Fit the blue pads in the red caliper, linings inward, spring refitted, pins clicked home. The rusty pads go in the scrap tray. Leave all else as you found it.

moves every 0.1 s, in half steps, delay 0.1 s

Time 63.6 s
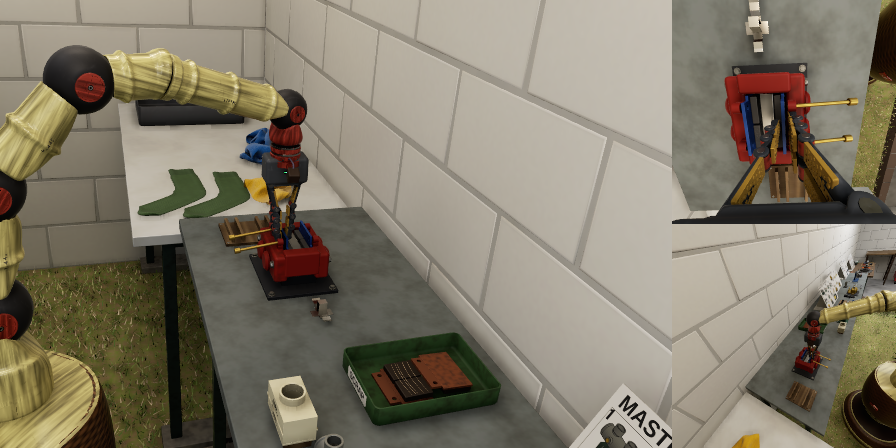C525 R483659574501600500405501468015e401566511

hold
hold
R498468499500500500517
R500442496502506501500
R507434481506524501500
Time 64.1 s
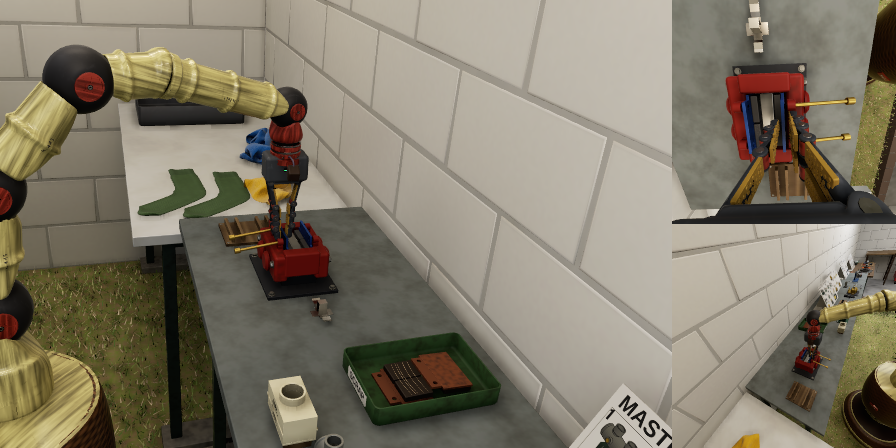C525 R483654574500600501405501469015e400565510

R516452466513542501500
R527472451518554500500
R532488446521560499500
R532498446521562499500
R530496450520562496500
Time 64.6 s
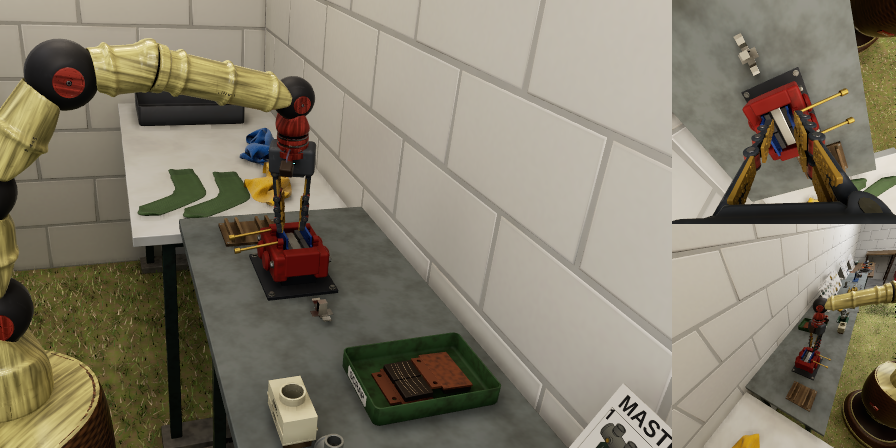C525 R489648564503599513400502509032e398562503

R527496455519560493500
R523496460517560492500
R518496466515558492500
R515496474513554491500
R508498482509540491500
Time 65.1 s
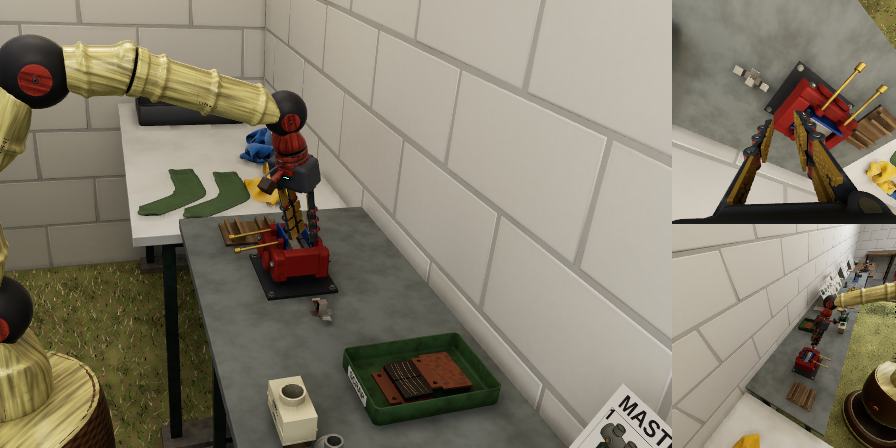C525 R496648553520595523422501562032e389560495

R506498487506530492500
R509504485509536491500
R514510475510548489500
R517530464510550489500
R524548458510544489500
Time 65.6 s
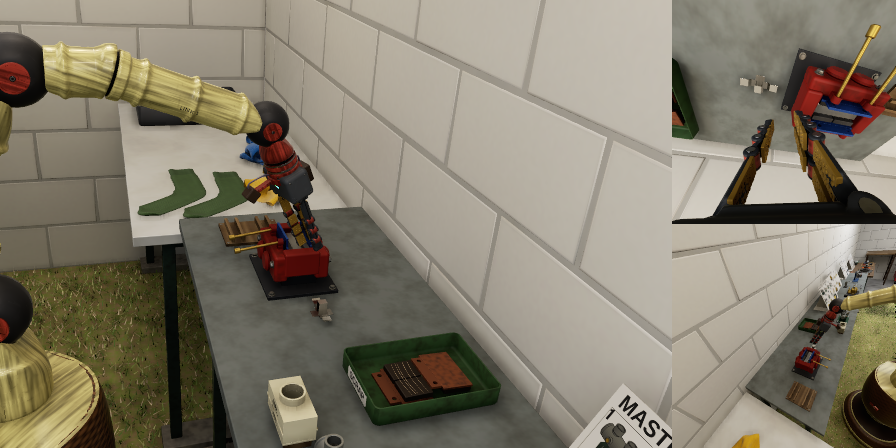C525 R500651548536591520449501586032e383559492

R526570455506532492500
R526576455503522493500
R520568461500512496500
R514550471500508496500
R506526483
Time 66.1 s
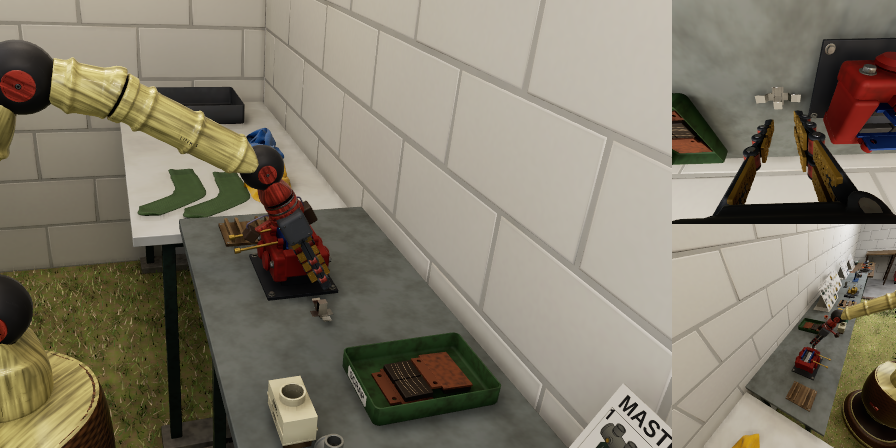C525 R506668538544588516466500594032e387562493

R499506493501502498500
hold
hold
R500516500
R501534498500500500468
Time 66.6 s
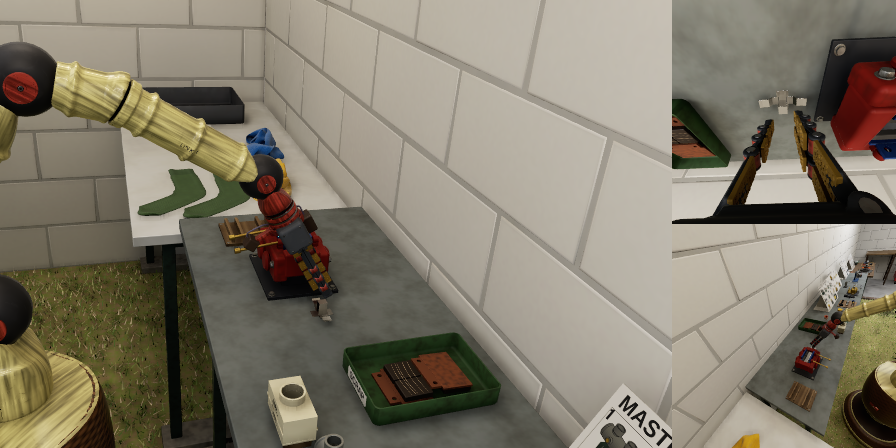C525 R506670537545588516467500594032e387562492

R499544497
R499534497498500499500
R496520498
R496506500500500500500
R498496499
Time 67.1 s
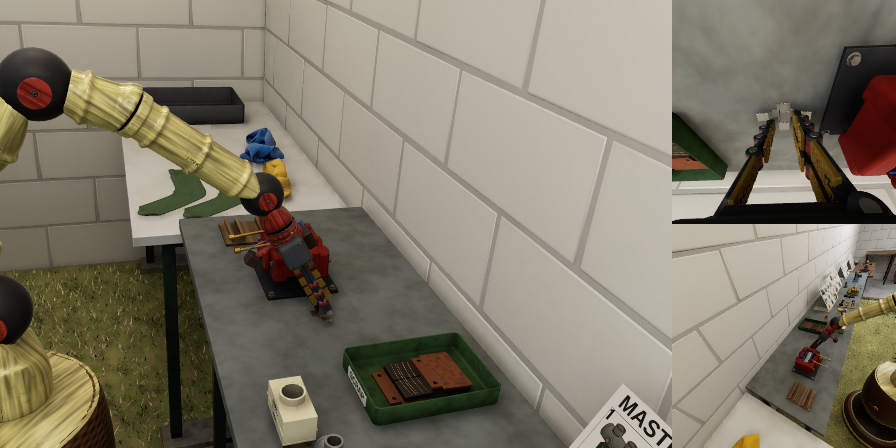C525 R507679537545588515467500594020e391564494

hold
R498496499
hold
hold
hold
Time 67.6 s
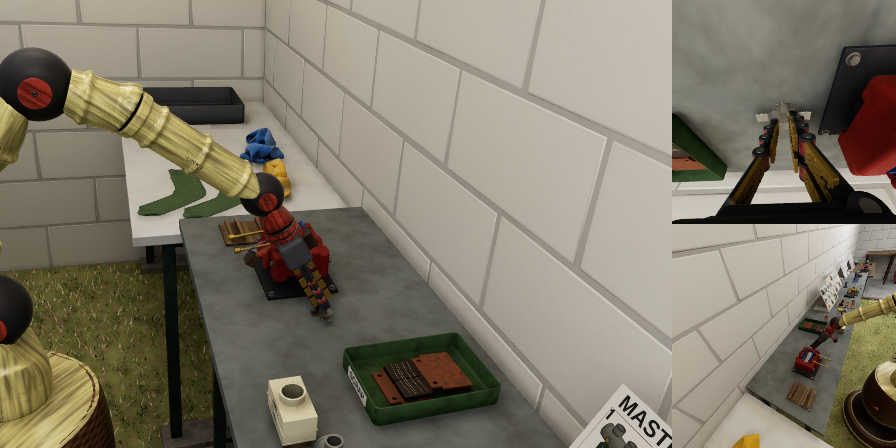C525 R507679537545588515467500594015e391564494

hold
R498466499
R496432503
R489398515
R483388527
R480384537
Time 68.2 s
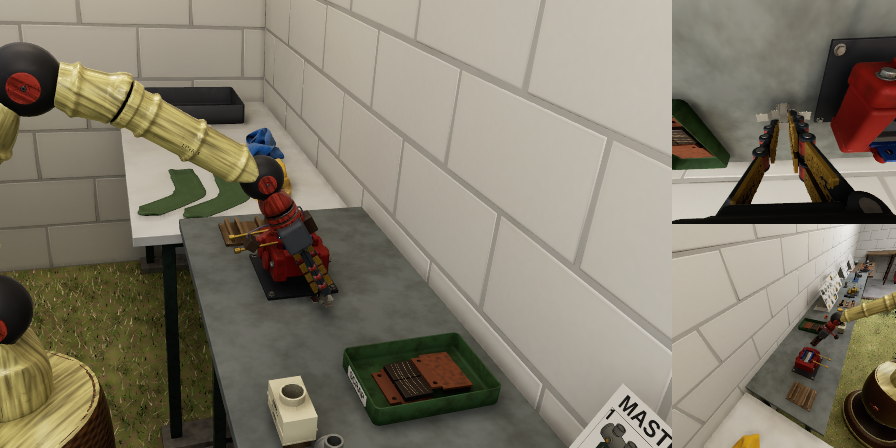C525 R506665539545588516467500594014e384561492

R479394541
R477424544
R477458544
R481484535
R485492528
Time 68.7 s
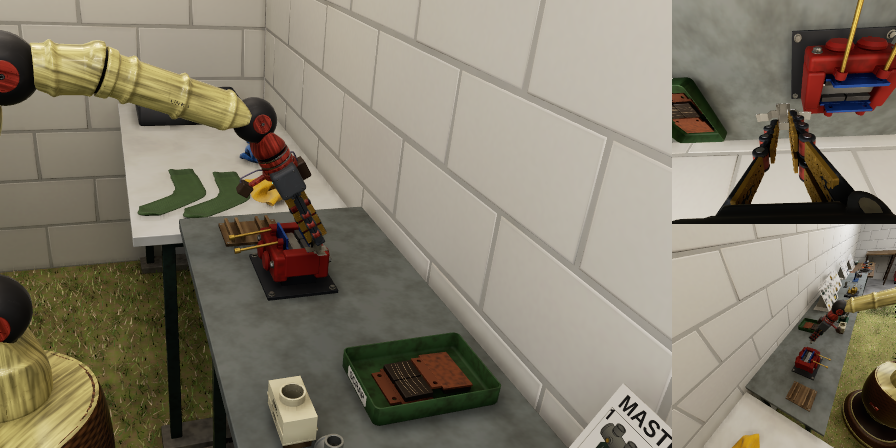C525 R501646549545588515467501595014e380558492

R478494538
R468496560
R456496585499500502500
R453498595
R460504581
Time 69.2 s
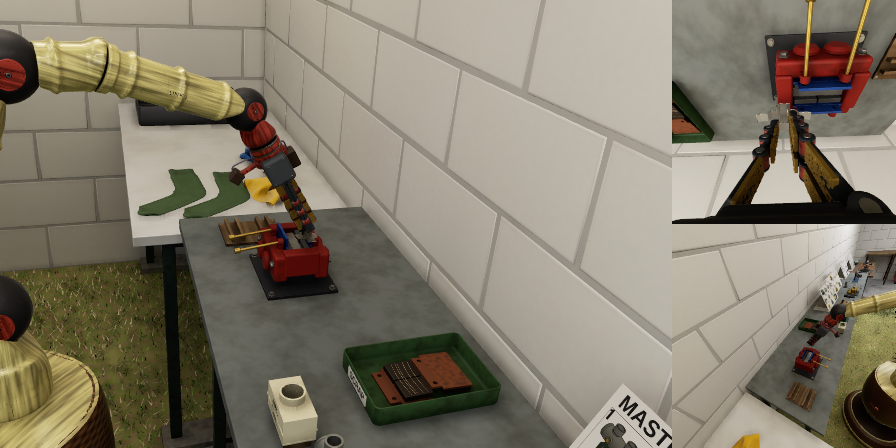C525 R493645565545588514468501595014e381559496

R471512553
R484510525
hold
hold
hold
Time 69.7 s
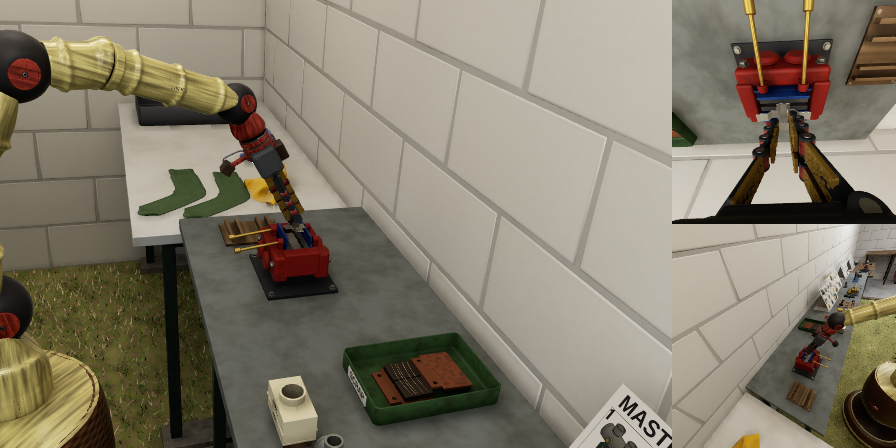C525 R489648575544588515467501595014e381559498

R498508499
R500520500
R500528500501500498500
R498528499
R496524498
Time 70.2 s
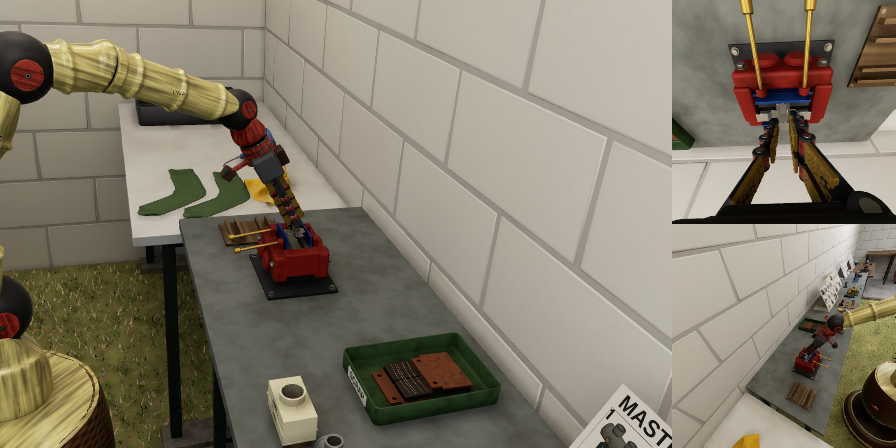C525 R489652576545588515467500595014e382560499

R496518498500500500513
hold
hold
hold
hold
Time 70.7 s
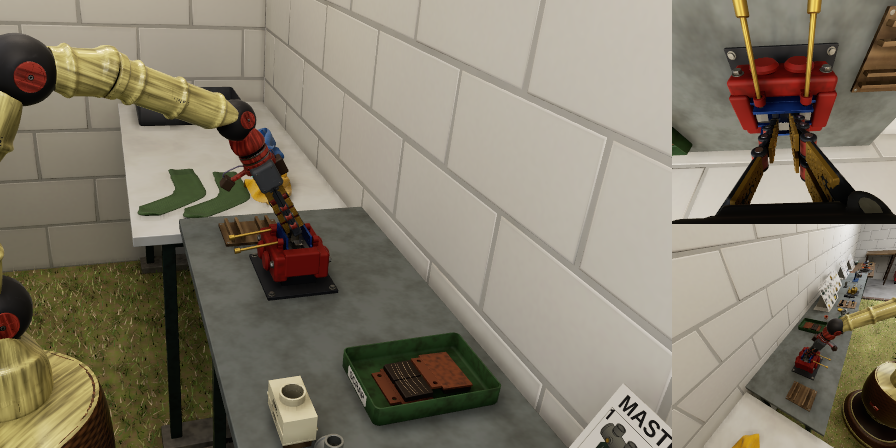C525 R489656576545588515467500595023e383561500

hold
hold
hold
R493472497501500498500
R482452492503500495500
R450454479506500483500
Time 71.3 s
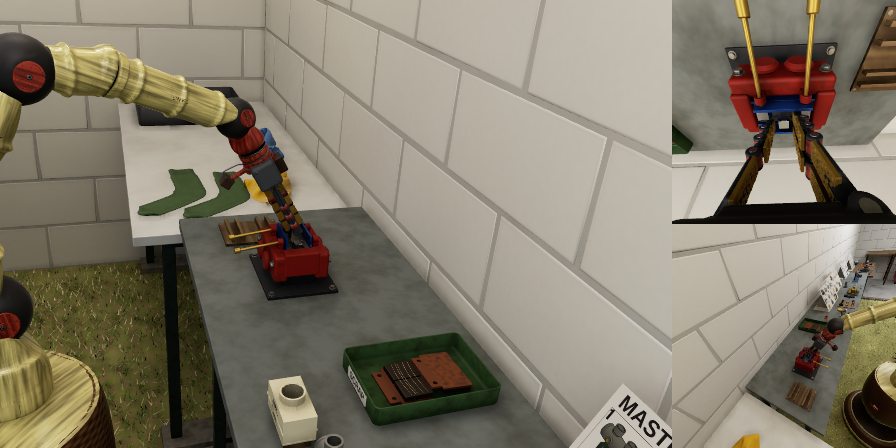C525 R488651575546587516467500595028e380560498

R419480465509502471500
R404494460512502466500
R404498460512500466500e413512407
R407504459512500466500e429514407
R409510458512500466500e441522404
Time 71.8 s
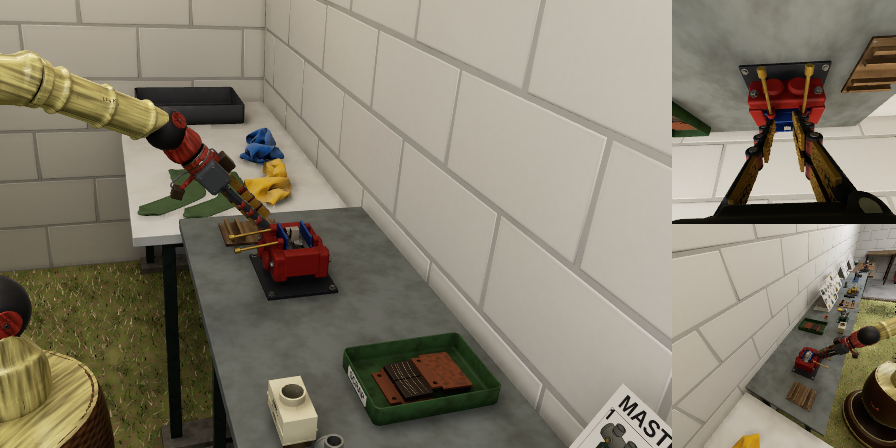C525 R465649566569569523468500595028e357561475

R424518455510502469500
R446530455508502473500
R470538460508500479500
R485540466507500486500
R493526477504500491500
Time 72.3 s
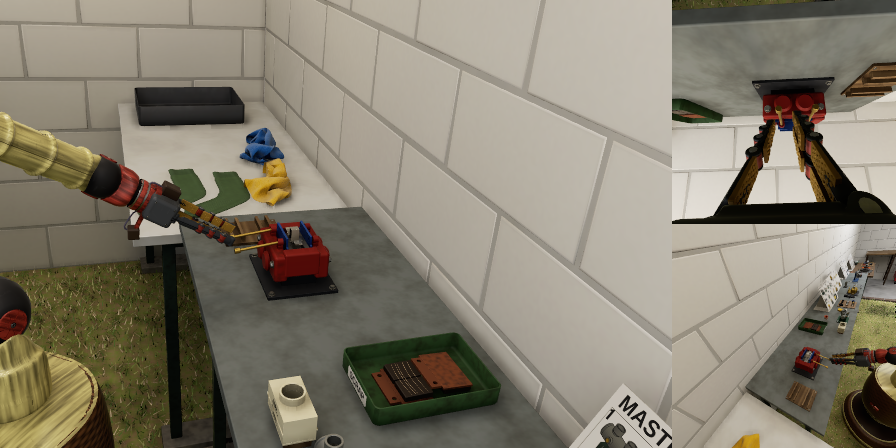C525 R452657556582550528468500595028e349573458

R496512489
hold
hold
hold
hold
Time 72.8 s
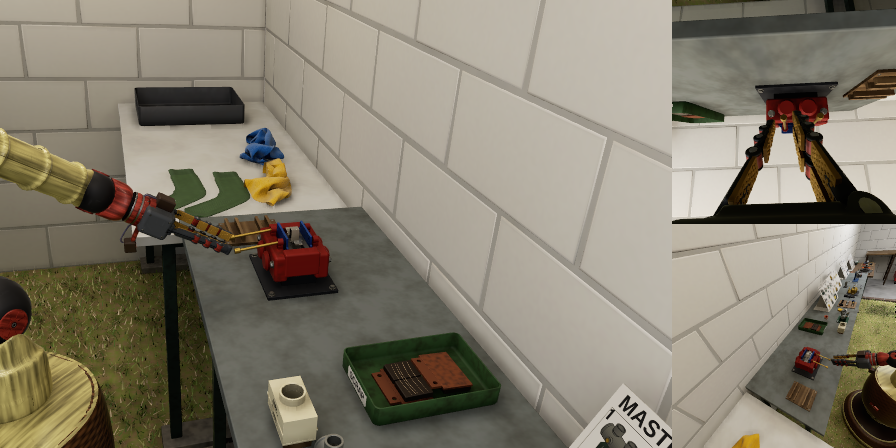C525 R452659555583548528468500595028e349575457

R502496496
R504496497
R504496497
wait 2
R508498502498500504500
R517500506497498507472
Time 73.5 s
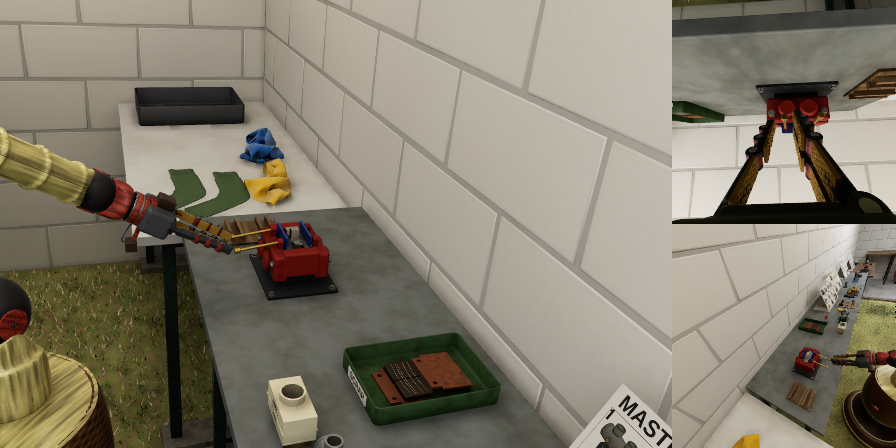C525 R452659555583548528468500595028e349575457

R523504507
R520510505
R513506501
hold
hold
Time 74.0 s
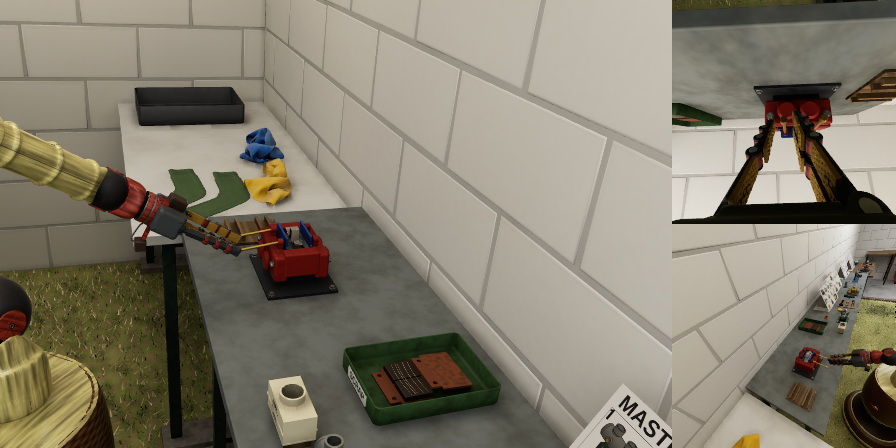C525 R456661557581551528467501595024e350573462

hold
hold
hold
hold
hold
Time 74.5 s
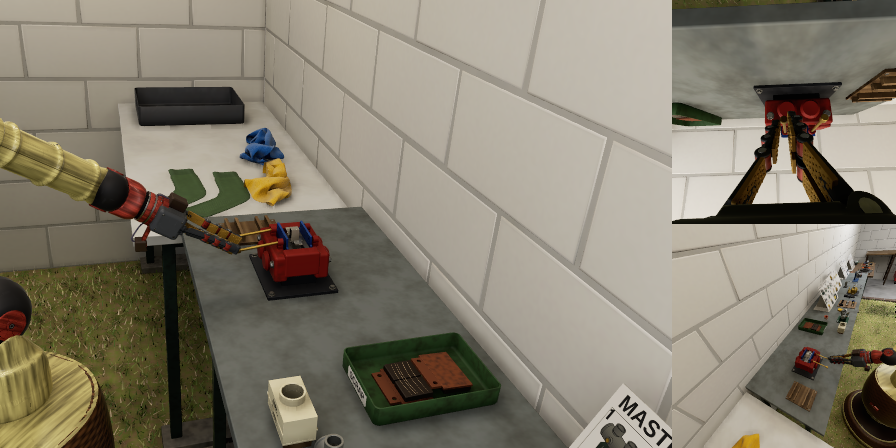C525 R456660556581551528467501594010e350573462

R501486498497500512500
R502476501494502522500
R511478505494502517500
R523492508
R532498508
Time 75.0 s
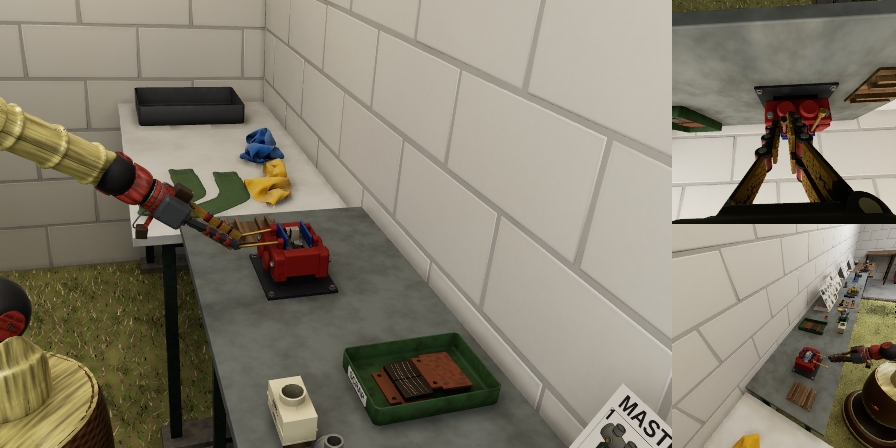C525 R458658557576560525468501595009e352566467

R534496507
R532494508
R497500496500500500500
hold
R495506496
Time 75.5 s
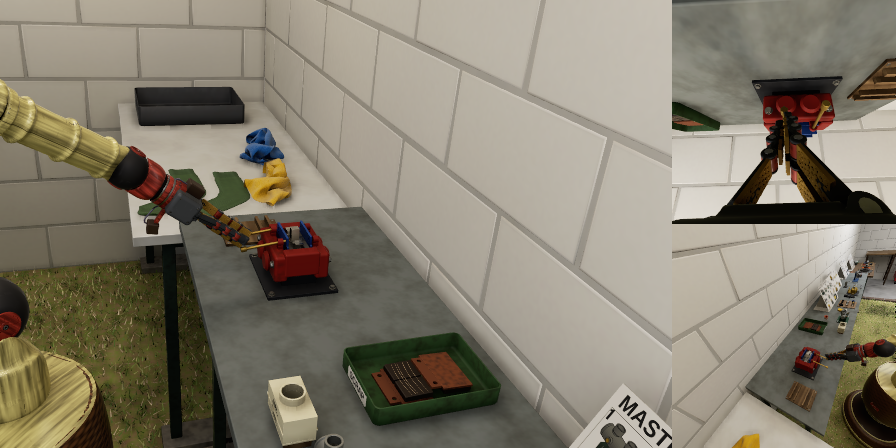C525 R461657558575561525468501595000e353565469

hold
hold
R501498498501500498526
hold
hold
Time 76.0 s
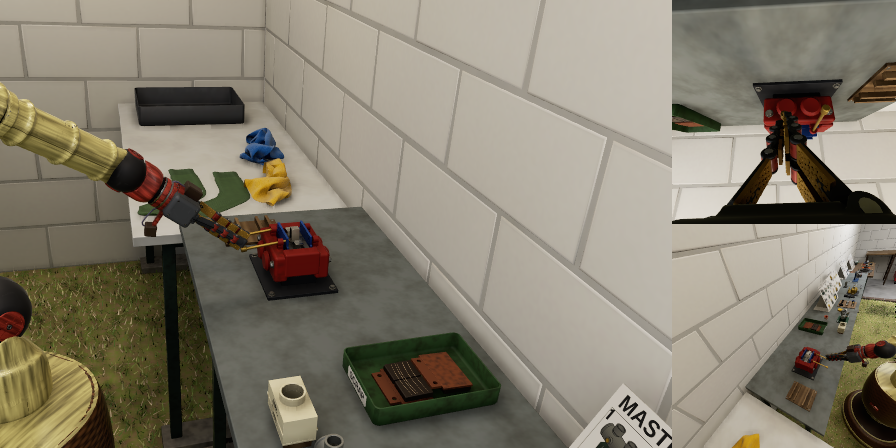C525 R460658558576560525468501595000e352566468

hold
hold
hold
hold
hold
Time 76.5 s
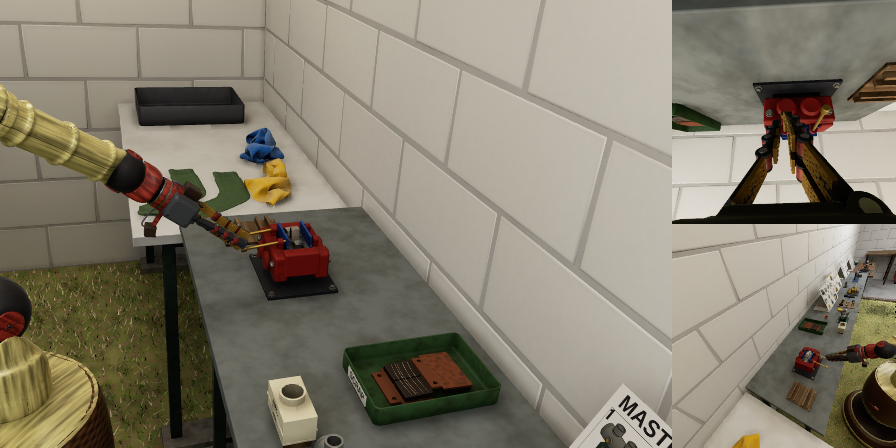C525 R460658558576560525468501595017e352566468

hold
hold
R497496496
R486492493503500495500
R476490491504498491500
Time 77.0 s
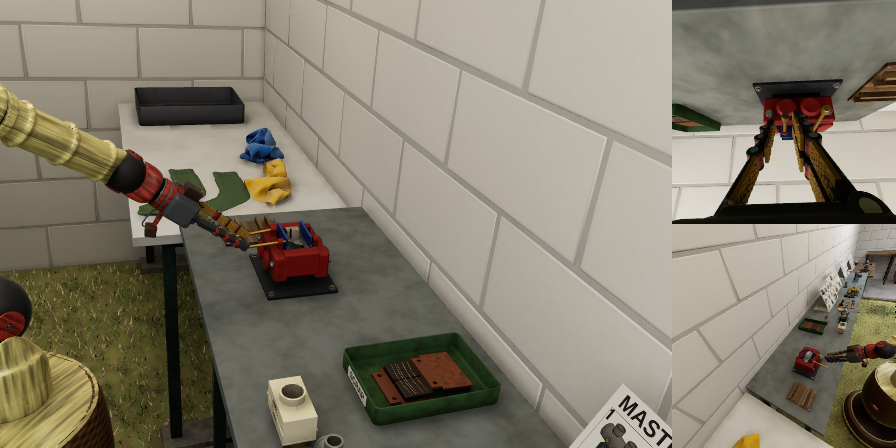C525 R460658558576560525468501595026e352567467

R472490489505498489500
R480490491506500492500
R491494496
hold
hold
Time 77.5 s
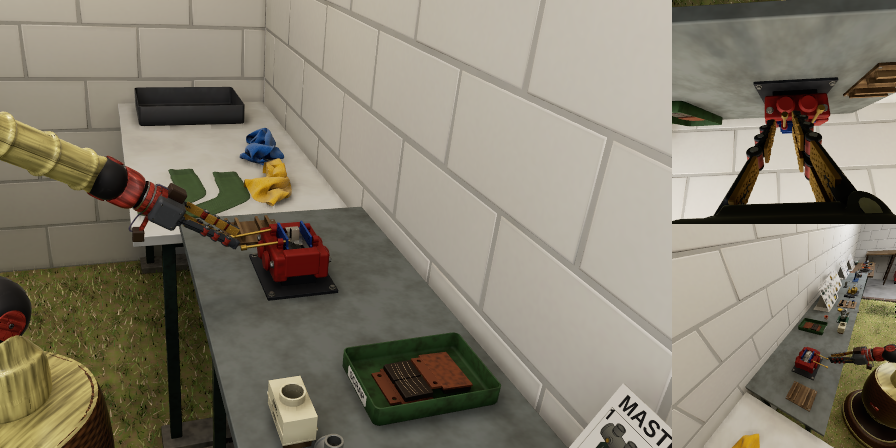C525 R455656557580553528468500595026e349571461

hold
R505506503499504497500
R513512506500506496474
R520518509
R523514507501502498500
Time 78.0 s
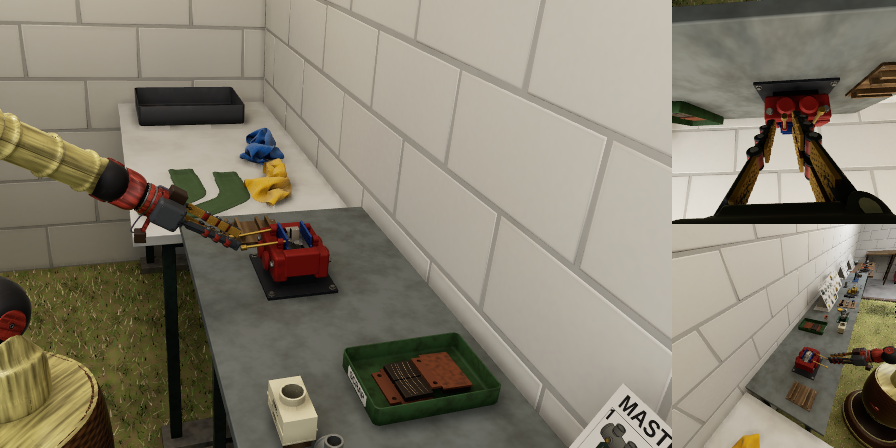C525 R457658558582552525470500595026e352572464

R516508503
hold
hold
hold
hold
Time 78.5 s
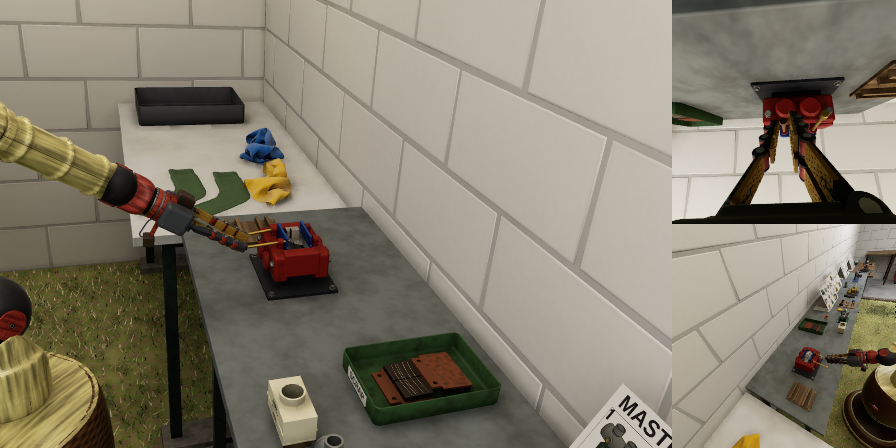C525 R460660559582552525471500596011e353572467

hold
hold
hold
R503490495498496510500
R506482492493492519500
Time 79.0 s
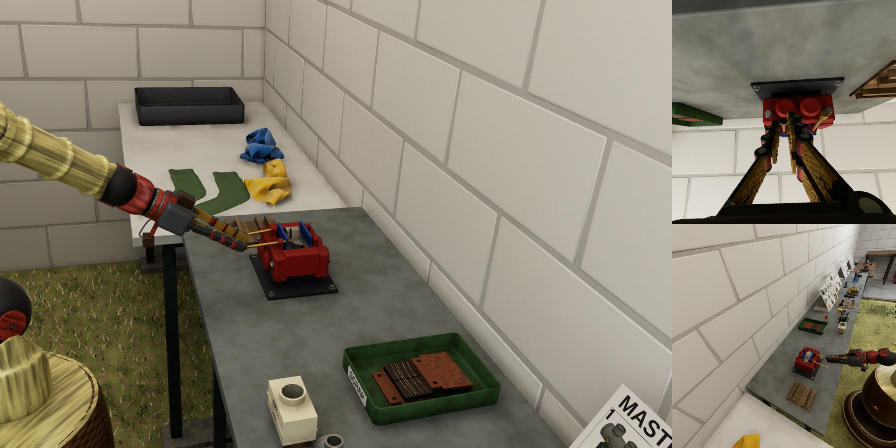C525 R460660559582552525471500596010e353572467

R516480499494494517500
R526490506
R533496509
R532496508
R532494508
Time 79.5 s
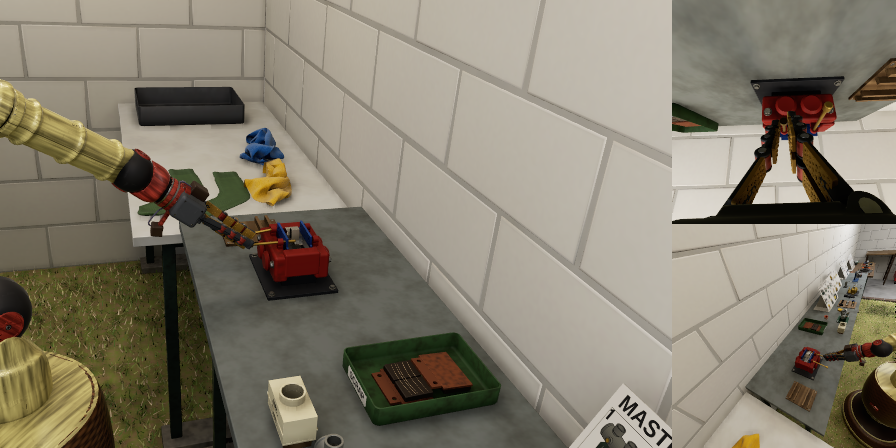C525 R465658560575561526467501594010e355565472

R533494509
R537496511
R539496512
R539496512
R539496512
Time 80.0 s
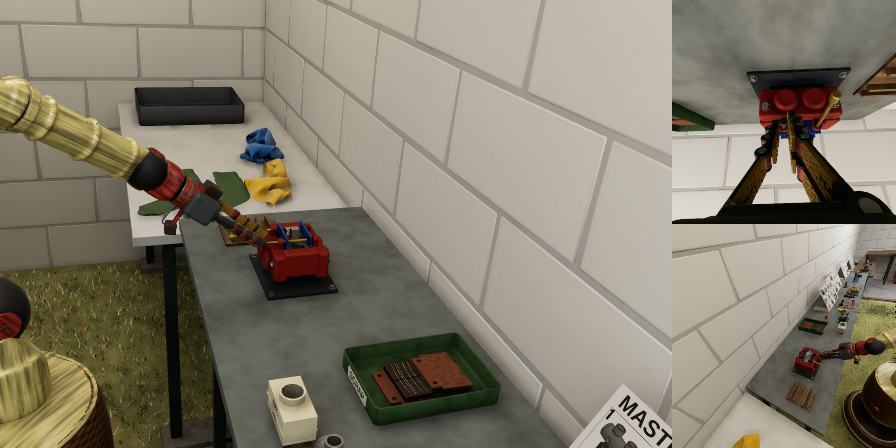C525 R470658562575561526467501594010e358565477

R537496511
R535496510
R525496507
hold
hold
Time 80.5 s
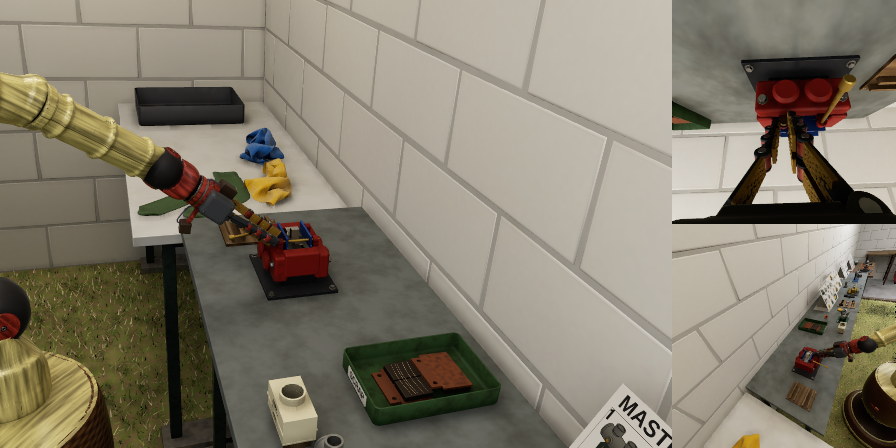C525 R477658564575561525467501594010e362564481

R508494502
R504494500
R499494497
R496494498
R495494497
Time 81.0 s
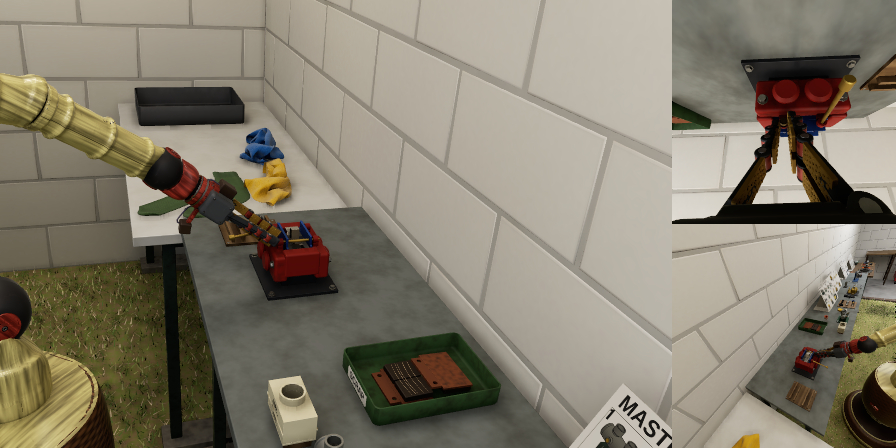C525 R477658564575561526467501594010e361565481

hold
hold
R497496496501500498515
hold
hold
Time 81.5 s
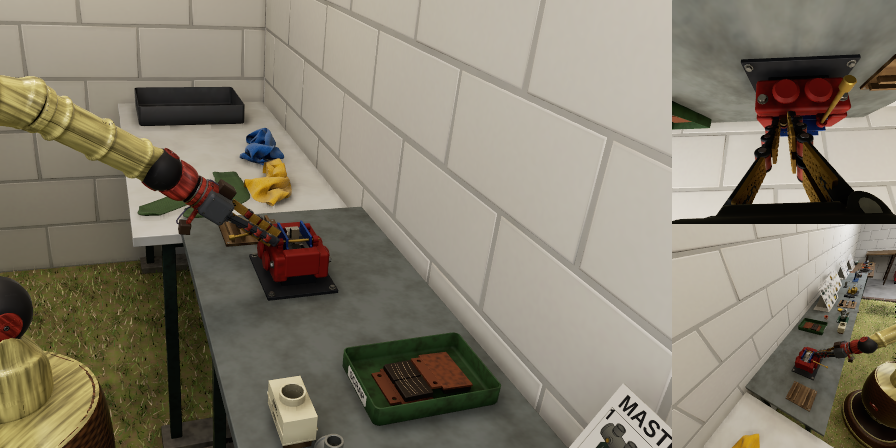C525 R477658564576560526467501594010e361566480

hold
hold
R496496498
R498496499
hold
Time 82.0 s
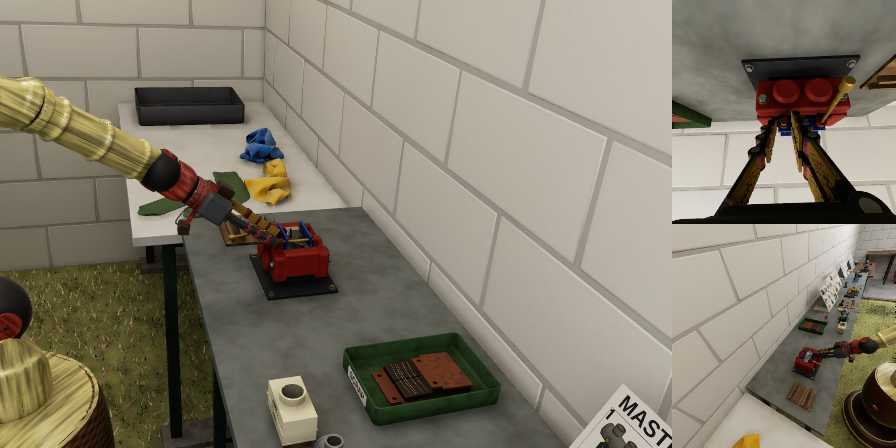C525 R476658563576560526467501594026e360566480

R491490496
R474478490
R453468487501500498500
R436468490503500495500
R422478497505498489500e471514440
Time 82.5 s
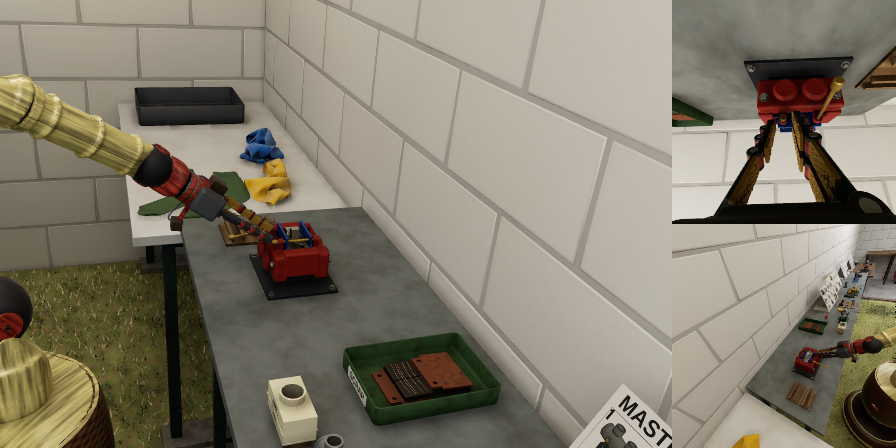C525 R470653562577559526467501594026e355565472

R413490506504498486500
R419506517504498486500
R434522527504498491500
R452536531503500495500
R466536530502500496500
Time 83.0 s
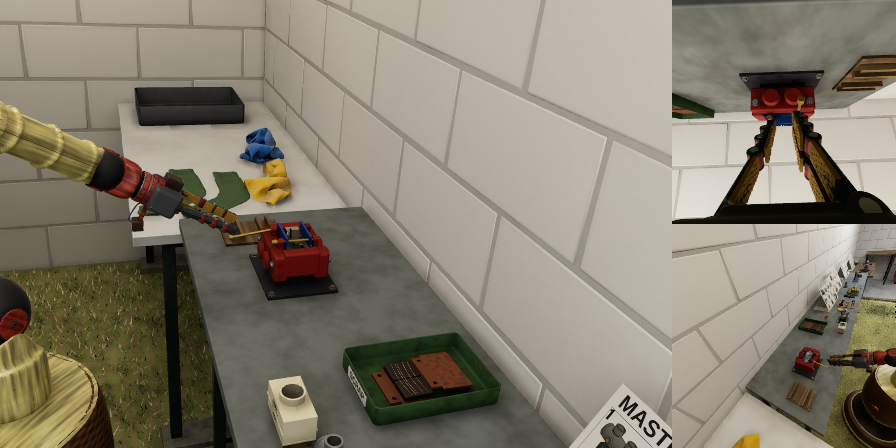C525 R450654566582549529466500594026e355571464

R479526521
R489510508
hold
hold
hold
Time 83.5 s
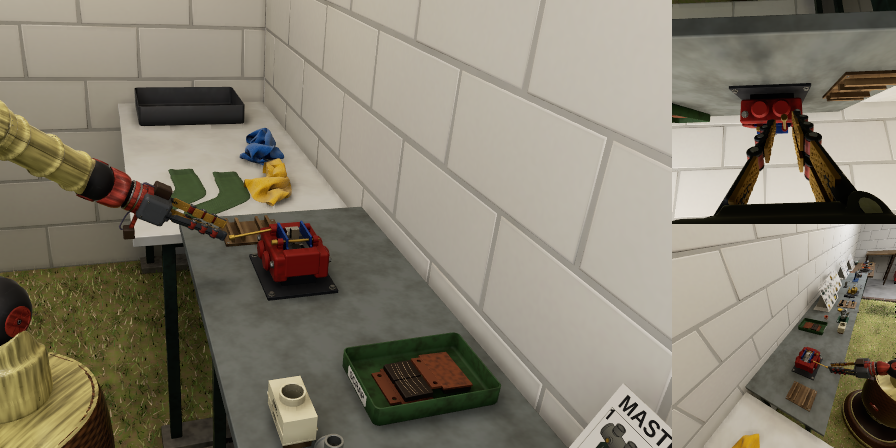C525 R446659570583548529466501594026e358572466

R510504502
R519508507499500502474
R523510507499502502500
R522506506499502502500
R513502501
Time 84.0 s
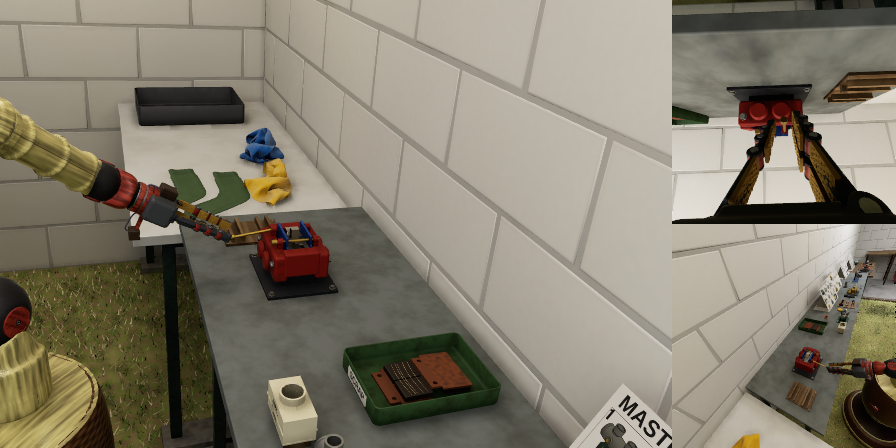C525 R450661571582549529467501594026e359571470

R504498500
hold
hold
hold
hold
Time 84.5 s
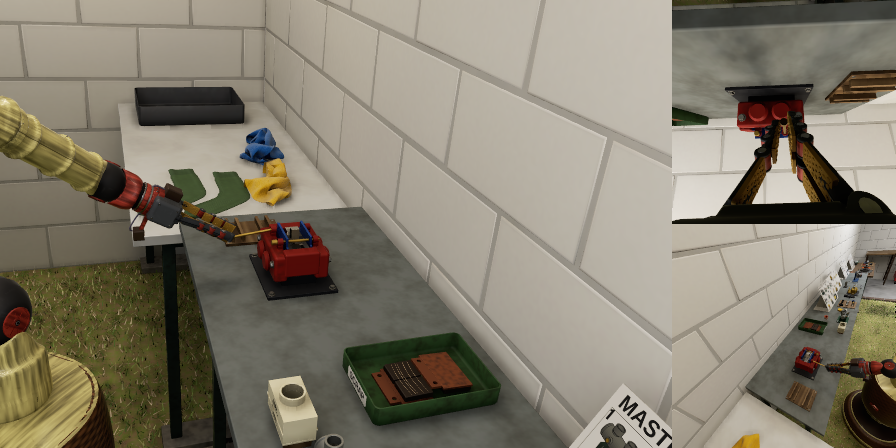C525 R451661572582549528467501594010e359571471

R500496500
hold
hold
hold
R501484498496500514500
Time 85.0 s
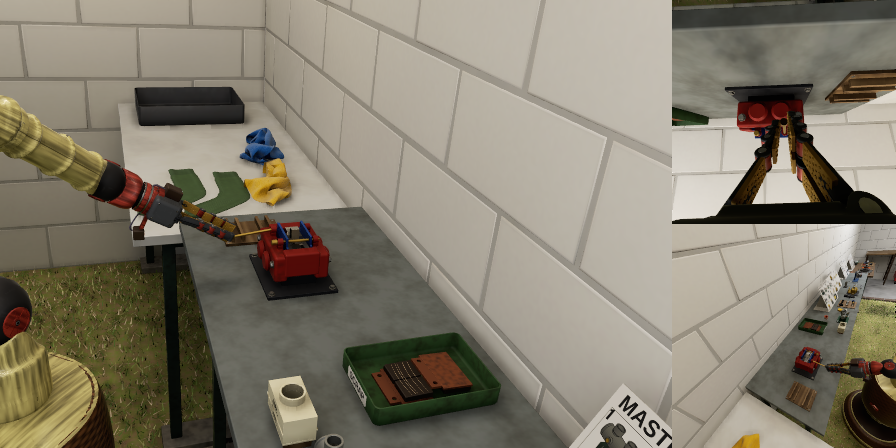C525 R451661572582549528467501595010e359571471

R504472500493500525500
R514474504494500522500
R522490506
R530498507
R533496509
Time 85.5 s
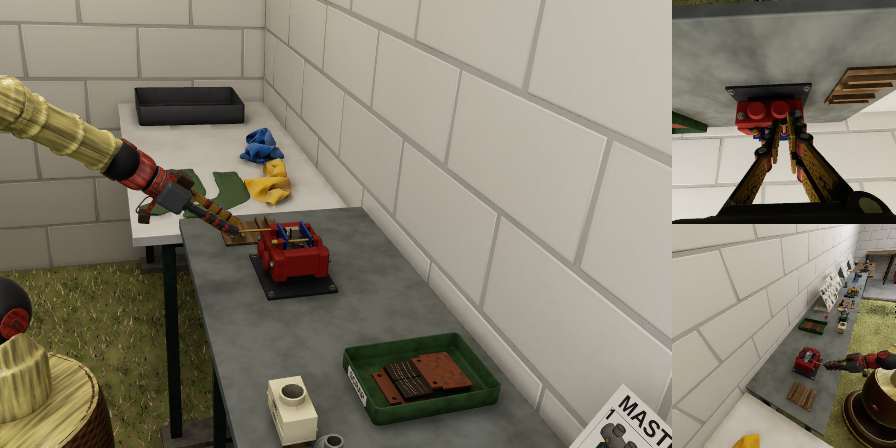C525 R455658573576560526467500595010e360566475

R535496510
R533496509
R532496508
R533496509
R539496512
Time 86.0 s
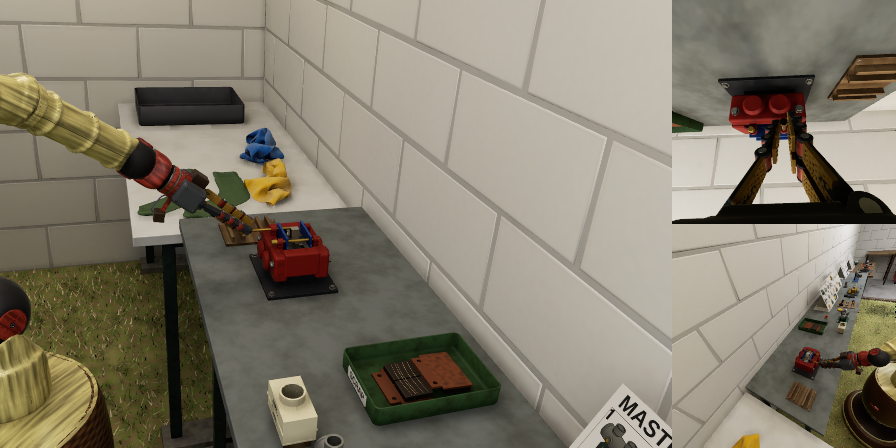C525 R462658576575561526467500594010e362565480

R541496512
R540496514
R538496513501500498500
R538494513
R536494512
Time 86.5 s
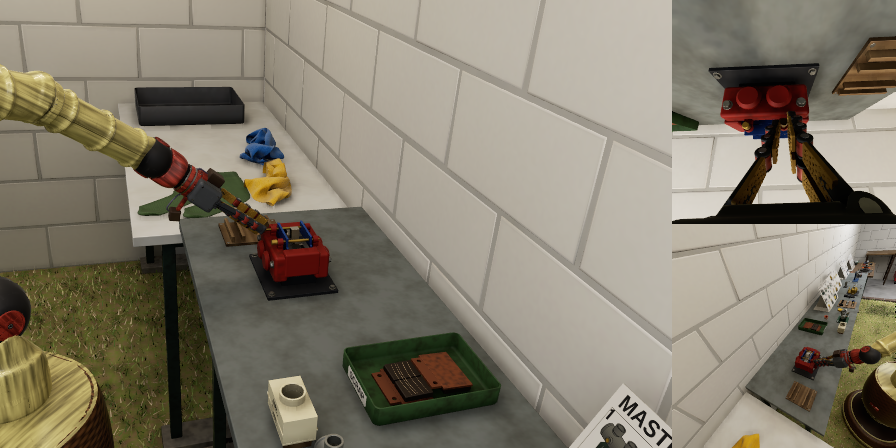C525 R470658578575561525467501595010e366565486

R527494508
hold
R512494503
hold
R510494502
R504494502
R496494498
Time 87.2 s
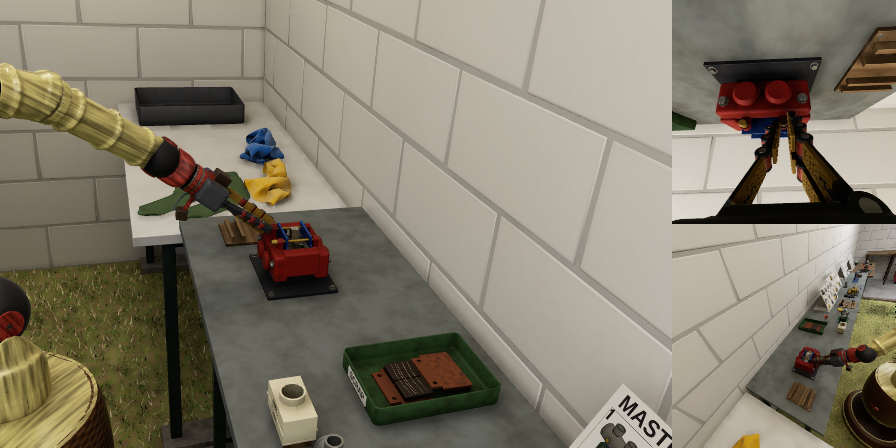C525 R472658579575561525467501595010e367565487

hold
R496494498
hold
hold
R496494498501498498516
hold
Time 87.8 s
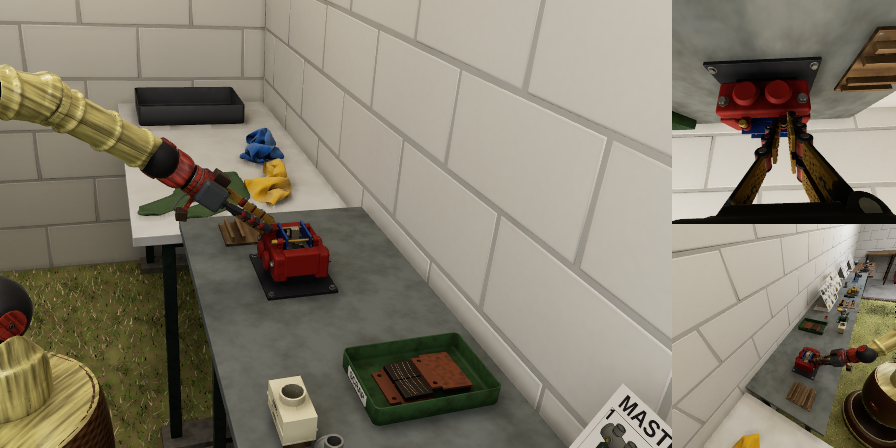C525 R471658579575560526467501594010e366565486

hold
hold
hold
hold
hold
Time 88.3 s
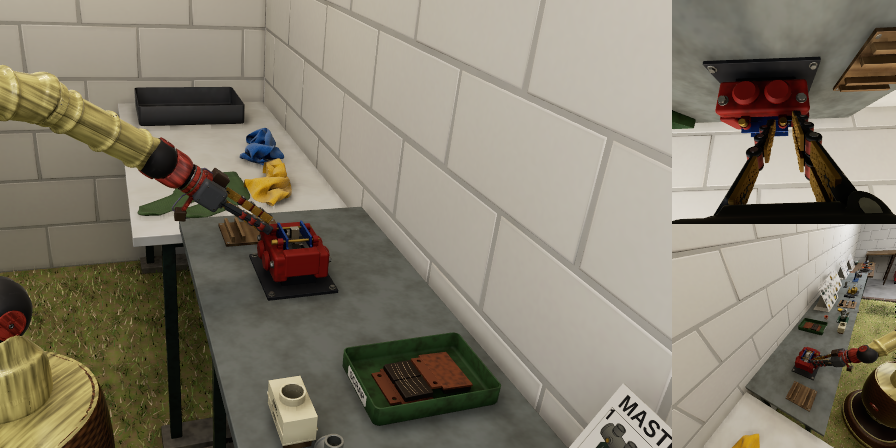C525 R471658579576560526467501594026e366565486

hold
R492490494
R476474489499500502500
R475458484498502510540
R491452482493502519540
R512452484490500526540
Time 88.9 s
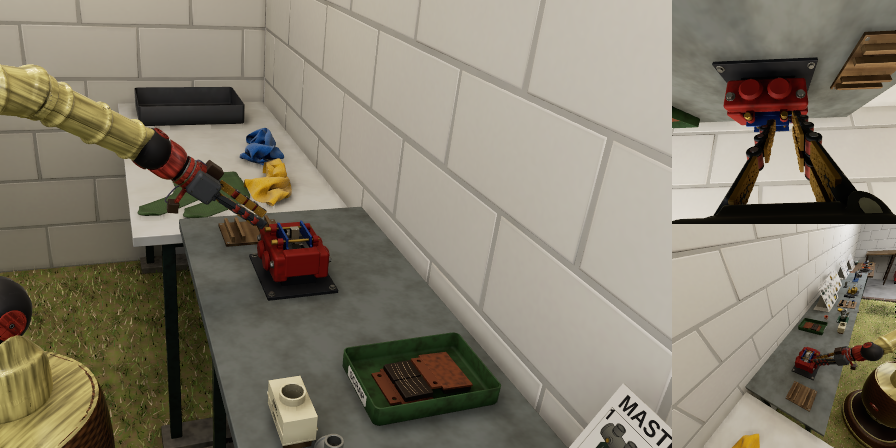C525 R467652577573563525467500594026e363563482

R526452488488500530540
R528450487489500532540
R528446487489500532540
R526442488490500531540
R520444490493500525540
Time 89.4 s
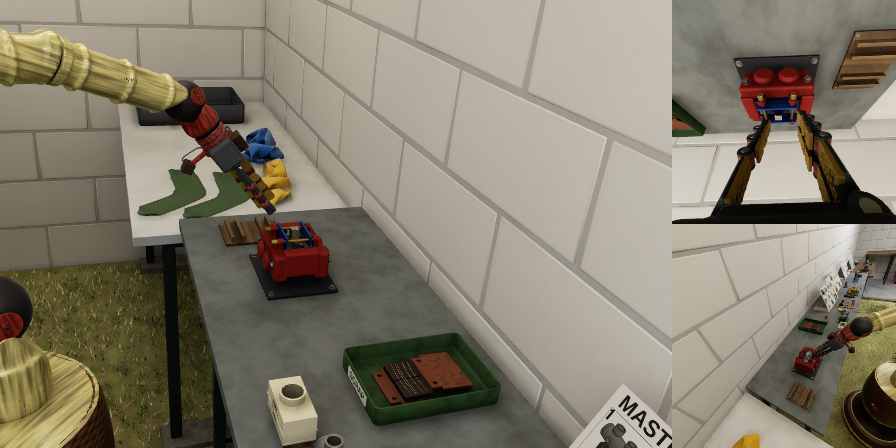C525 R474638573552583518467501594052e368554487

R514446493494500517540
R509450495496500509540
R504452497497500505540
R499454497499500502540
R499464497500500500540
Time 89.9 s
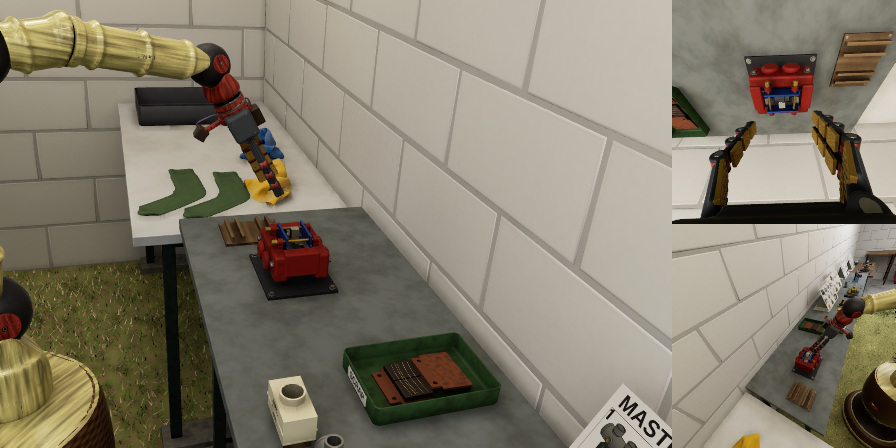C525 R476628572544588515467500594092e371554490

R499480497501500498536
hold
hold
hold
hold
